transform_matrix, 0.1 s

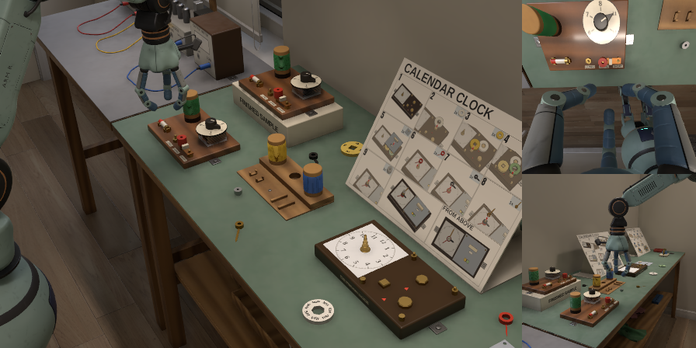R 432 231 163, 0 0 -100, -53 -85 0, 43, tips 0 -29 147, 26 15 147, -26 15 147. Camera -102 -1228 979, 38 74 -56, 87 -50 -6
matrix: 0.850 -0.527 -0.001 0.432 -0.527 -0.850 -0.002 0.231 0.000 0.002 -1.000 0.163; gripper: 0.043; thumb: 0.000 -0.029 0.147; index: 0.026 0.015 0.147; middle: -0.026 0.015 0.147

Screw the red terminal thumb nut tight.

done
